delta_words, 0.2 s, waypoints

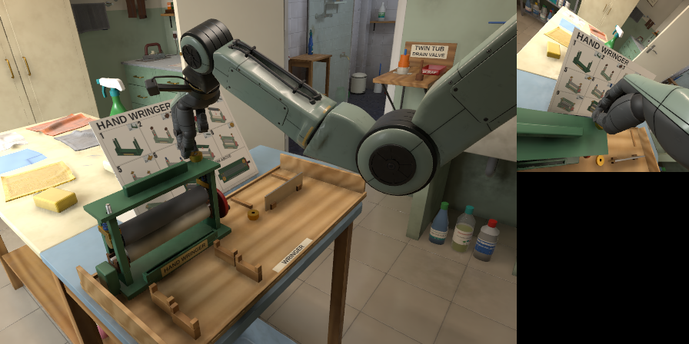R -162 293 706, -2 100 1, -43 -2 90, 0, tips 33 53 145, 30 66 150, 9 70 150, -14 52 68. Base. Camera 1282, -2 45 89, 100 4 0

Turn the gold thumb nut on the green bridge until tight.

R right 4 near 2 tipright 1 open 1t490490502i500505499m499502499r500498505 B500500500
